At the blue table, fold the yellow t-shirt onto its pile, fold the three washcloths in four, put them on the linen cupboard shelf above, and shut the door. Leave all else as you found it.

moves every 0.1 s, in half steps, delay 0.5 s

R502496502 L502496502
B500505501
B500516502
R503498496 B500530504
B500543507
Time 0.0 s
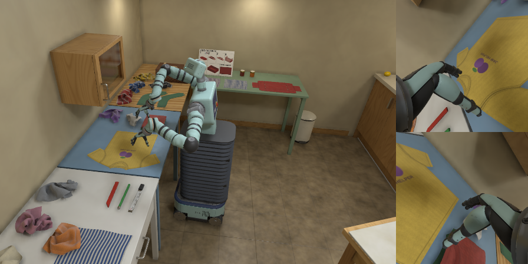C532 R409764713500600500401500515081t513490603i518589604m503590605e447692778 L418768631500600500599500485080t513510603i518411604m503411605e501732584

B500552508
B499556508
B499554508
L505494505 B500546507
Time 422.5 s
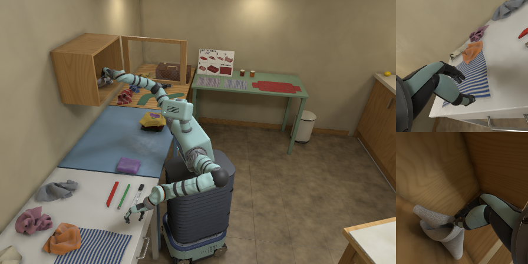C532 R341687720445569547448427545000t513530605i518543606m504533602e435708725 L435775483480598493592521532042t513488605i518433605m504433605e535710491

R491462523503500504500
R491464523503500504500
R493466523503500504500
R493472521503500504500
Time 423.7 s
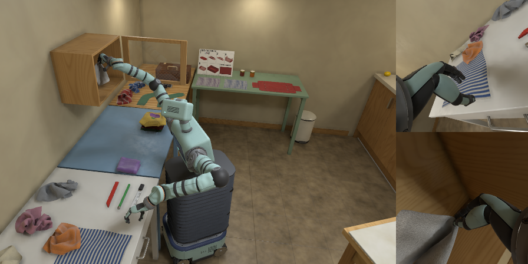C532 R334667733440561551454421539000t513530605i518544606m504533602e434698716 L435775483480598493592521532042t513488605i518433605m504433605e535710491

hold
hold
hold
hold
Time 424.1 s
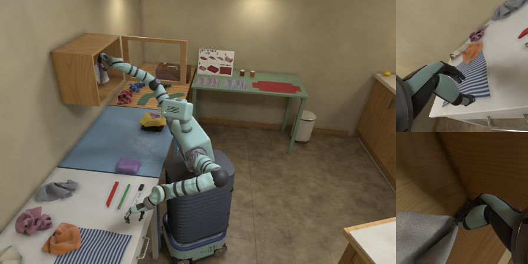C532 R334666734439560552454420539000t513530605i518544606m504533602e434697716 L435775483480598493592521532042t513488605i518433605m504433605e535710491

R504496501
hold
hold
hold
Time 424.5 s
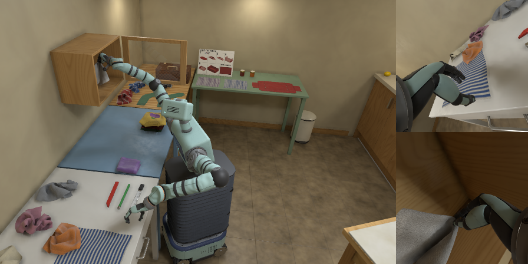C532 R334666734439560552454420539000t513530605i518544606m504533602e434698716 L435775483480598493592521532042t513488605i518433605m504433605e535710491

hold
hold
hold
hold
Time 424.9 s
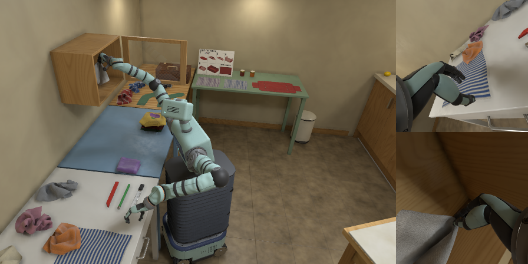C532 R334666734439560552454420539000t513530605i518544606m504533602e434697716 L435775483480598493592521532042t513488605i518433605m504433605e535710491

hold
hold
hold
hold
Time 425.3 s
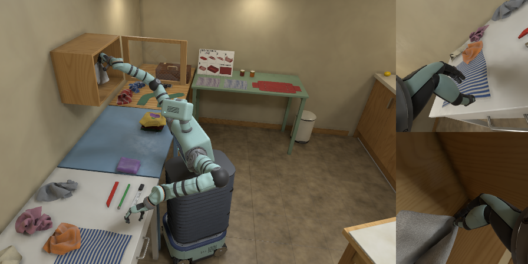C532 R334666734439560552454420539000t513530605i518544606m504533602e434697716 L435775483480598493592521532042t513488605i518433605m504433605e535710491

hold
hold
hold
hold
R506498499
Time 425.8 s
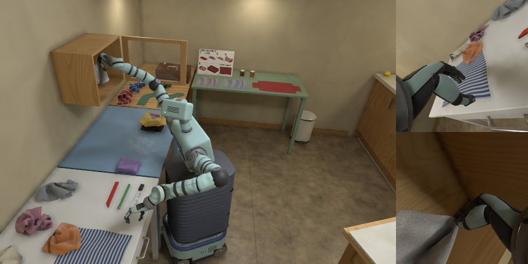C532 R334666734439560552454420539000t513530605i518544606m504533602e434697716 L435775483480598493592521532042t513488605i518433605m504433605e535710491

R508496497
R511494495500498500500
R513494492
R518496488500496500500
R520494487500496500500
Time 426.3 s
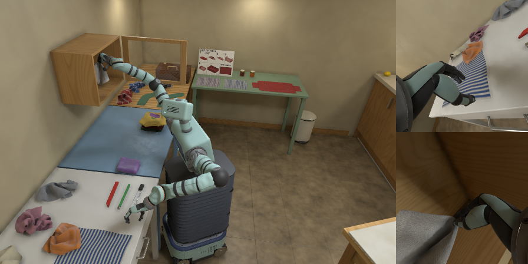C532 R334666734439560552454420539000t513530605i518544606m504533602e434697716 L435775483480598493592521532042t513488605i518433605m504433605e535710491

R524494483500496500500
R529494480500494500500
R533492478500494500500
R537494477500492498500
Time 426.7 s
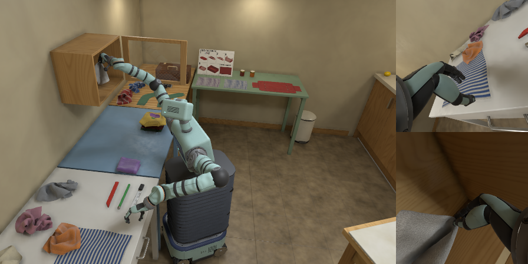C532 R336666732438560551454420539000t513530605i518544606m504533602e435698717 L435775483480598493592521532042t513488605i518433605m504433605e535710491

R540494475500492498500
R540496475500492500500
R542496475498492498500
R544498476499492496500
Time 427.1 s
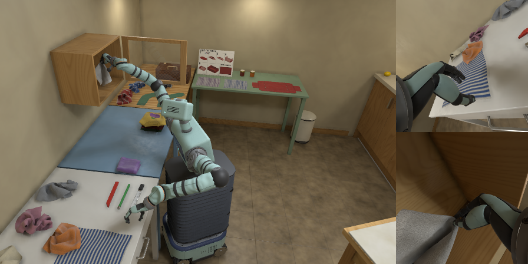C532 R341665728436560548452420537000t513530605i518544606m504533602e436701720 L435775483480598493592521532042t513488605i518433605m504433605e535710491

R546498476498492498500
R544498476498492498500
R543498477499492496500
R543498477499492496500
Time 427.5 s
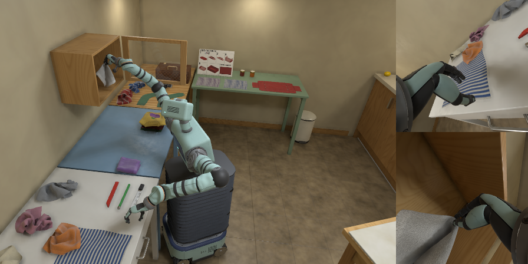C532 R349664722434560544450420533000t513530605i518544606m504533602e437706725 L435775483480598493592521532042t513488605i518433605m504433605e534710491

R539498477497492496500
R537498477499492496500
R535504476499492496500
R535508476498492498500
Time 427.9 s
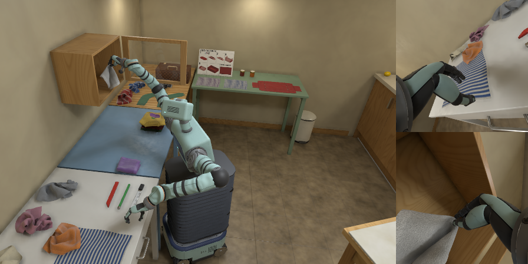C532 R359665716432562540446422531000t513530605i518544606m504533602e437710727 L435775483480598493592521532042t513488605i518433605m504433605e534710491

R535516476499492496500
R535522476497494496500
R533528476497494496500
R531532476499492496500
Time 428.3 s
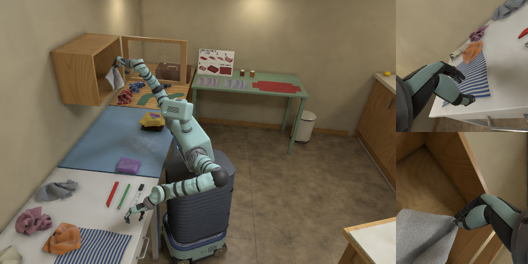C532 R367665711432564535442423528000t513530605i518544606m504533602e437712728 L435775483480598493592521532042t513488605i518433605m504433605e534710491

R527534477499492496500
R525536481499492496500
R518536482499492494500
R514536484497494494500e503516506
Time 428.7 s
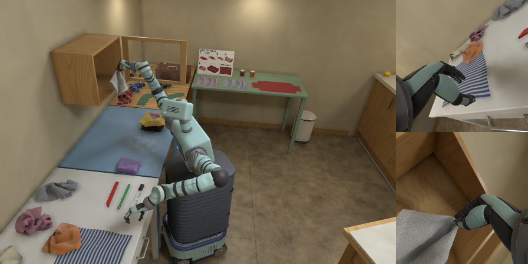C532 R374670705431566530439425526000t513530605i518544606m504533602e436715729 L435775483480598493592521532042t513488605i518433605m504433605e534710491

R512536485497494494500
R510536487497492492500
R508540487497492492500
R506542489497494492500
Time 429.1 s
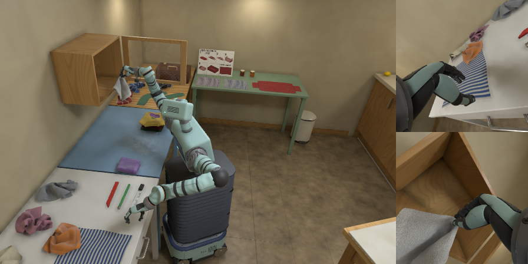C532 R379678700431568525436427523000t514530605i518544606m504533602e434721730 L435775483480598493592521532042t513488605i518433605m504433605e534710491

R505542491497494492500
R505542491497492492500
R503544490499492490500
R501542492499494490500
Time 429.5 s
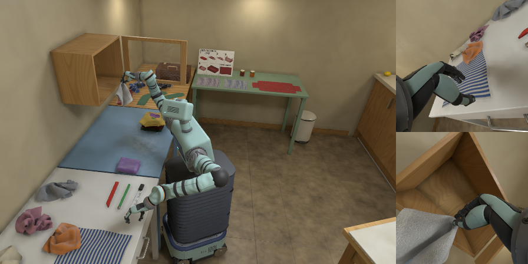C532 R381687696434572520431431521000t514530605i518544606m504533602e434726732 L435775483480598493592521532042t513488605i518433605m504433605e534710491

R501540494497494492500
R501538494497496492500
R501536494497496492500
R503532494499496492500
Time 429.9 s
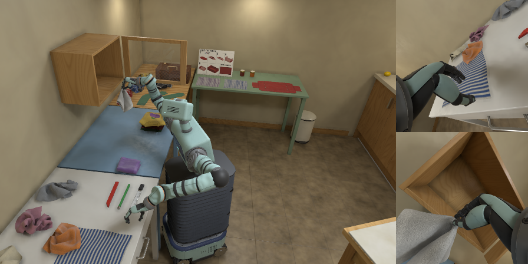C532 R382698694437576516426435518000t514530605i518544606m504533602e434732733 L435775483480598493592521532042t513488605i518433605m504433605e534710491

R503526496499496494500
R502520498499498496500
R502516498499498496500
R502512498
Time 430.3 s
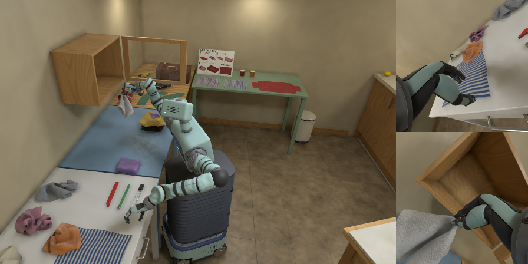C532 R382707692442581512421441516000t514530605i518544606m504533602e434738734 L435775483480598493592521532042t513488605i518433605m504433605e534710491

R502508500500498498500e496510497
Re496506497
R502500500
R502498500
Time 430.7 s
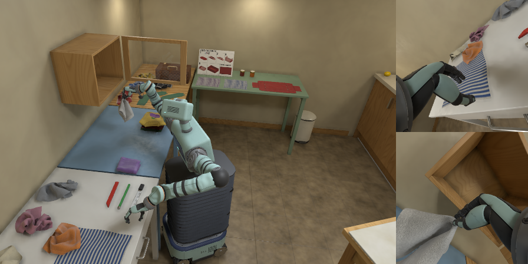C532 R382714691445583510418444515000t514530605i518544606m504533602e434743734 L435775483480598493592521532042t513488605i518433605m504433605e534710491

hold
hold
hold
hold
